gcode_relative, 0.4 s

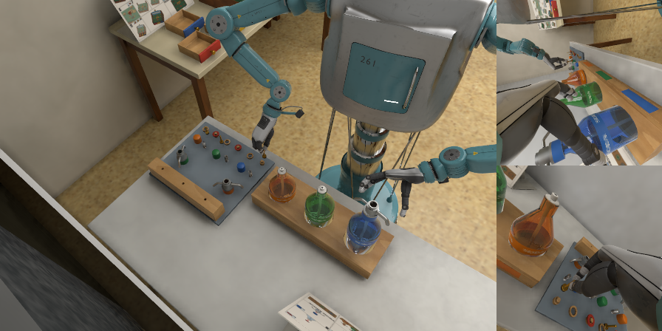R 304 -300 865, 5 -2 -100, 97 -25 5, 0, tips 15 40 125, 16 56 126, 6 44 66. L 353 133 914, 80 -16 -57, 20 98 0, 96, tips 15 20 119, 21 -113 120, 4 -114 121. Base. Camera 970 132 1896, -46 -35 -82, -50 86 -9

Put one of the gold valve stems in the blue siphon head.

T1 G91 G1 X20.9 Y77.0 Z47.1 A0.0 B-0.1 C4.0 S0.0
